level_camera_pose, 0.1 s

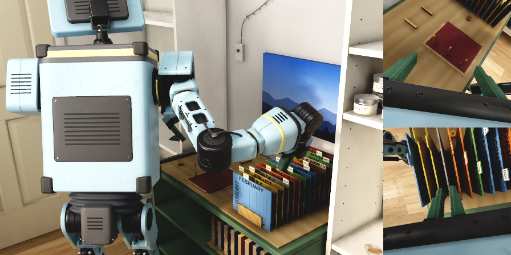R 276 602 1250, -23 91 34, 82 0 57, 13. L -34 641 1678, 63 70 -35, -48 -1 -88, 110. Base. Camera 817, -1 34 94, 100 4 0
R569650562477591534582500557013 L491660669563570465452499412110 B500500500

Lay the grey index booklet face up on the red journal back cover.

R569655562
